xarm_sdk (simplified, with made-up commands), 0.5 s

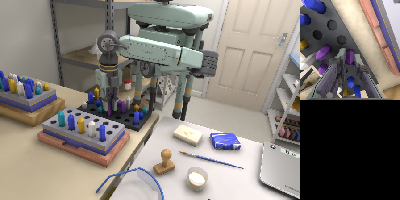R 609 -10 962, 0 0 -100, 89 -46 0, 16. Base. Camera 1185 398 1370, -82 -34 -47, -42 90 9
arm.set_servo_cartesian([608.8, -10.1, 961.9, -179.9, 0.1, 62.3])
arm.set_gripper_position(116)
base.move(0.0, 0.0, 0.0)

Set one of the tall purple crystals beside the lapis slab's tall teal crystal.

arm.set_servo_cartesian([653.8, -28.3, 1022.1, -179.9, 0.3, 69.9])
arm.set_gripper_position(83)
